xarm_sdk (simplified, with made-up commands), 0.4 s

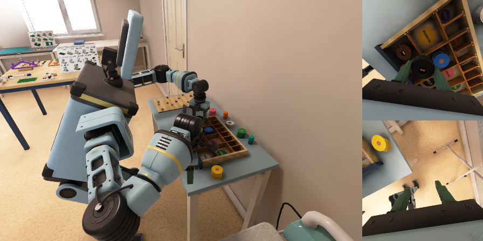R 362 -399 184, 1 -1 -100, -18 -98 0, 63. L 566 54 105, 0 0 -100, 73 -68 0, 54. Base. Camera 222 -852 720, 21 81 -54, 97 -26 -2
right.set_servo_cartesian([361.8, -399.2, 184.3, 179.8, -0.6, -10.2])
right.set_gripper_position(486)
left.set_servo_cartesian([566.4, 54.1, 105.3, -179.9, -0.1, 47.0])
left.set_gripper_position(416)
base.move(0.0, 0.0, 0.0)

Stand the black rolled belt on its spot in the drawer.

right.set_servo_cartesian([361.6, -399.3, 183.7, 179.8, -0.6, -10.3])
left.set_servo_cartesian([536.7, -42.6, 99.4, -180.1, 0.1, 47.0])
left.set_gripper_position(379)
base.move(0.0, 0.2, 0.0)
